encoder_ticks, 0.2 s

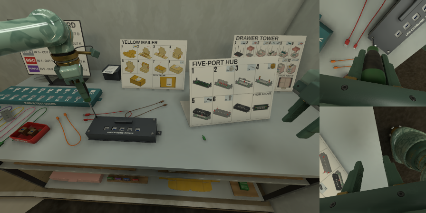R joints 114 72 -77 124 -125 140 92, 376 -323 232, 0 0 -100, -100 0 0, 38. L joints 123 49 -107 88 140 -112 12, 540 312 189, 0 1 -100, -88 -48 -1, 29. Torso joints 275. Base. Camera 175 3 466, 74 4 -68, 5 -100 0
3345,2864,1168,3458,626,3639,3096,38,3448,2611,831,3053,3646,779,2180,29,275,0,0,2048

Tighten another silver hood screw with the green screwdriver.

3346,2863,1168,3457,625,3641,3096,38,3395,2621,903,3055,3636,733,1905,19,275,0,0,2048
